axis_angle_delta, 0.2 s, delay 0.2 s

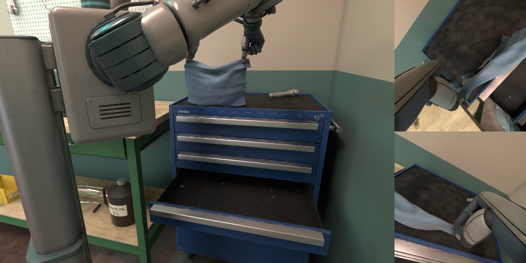R 602 178 592, -6 19 -98, 81 58 6, 0, tips 15 33 120, 18 46 118, 7 32 70, -8 29 64, -17 31 56. L 442 378 592, -38 -28 -88, -73 -50 47, 0, tips 16 -43 120, 17 -57 121, 7 -33 70, -8 -28 64, -17 -31 56. Camera -15 -597 606, 43 85 -30, 89 -46 -2

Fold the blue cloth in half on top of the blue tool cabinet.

right position: -2.7 -1.6 4.0; rotation: 0.34 0.04 0.94 5.0; thumb: 0.3 2.7 -1.2; index: 0.5 -2.4 -1.5; middle: 0.0 0.0 0.0; ring: 0.0 0.0 -0.1; little: 0.1 0.0 0.1
left position: -4.5 -3.0 4.0; rotation: -0.40 0.89 0.20 14.3; thumb: 0.3 -2.3 -1.3; index: 0.5 2.9 -1.3; middle: 0.0 0.1 0.0; ring: 0.0 0.0 -0.1; little: 0.0 0.0 0.1
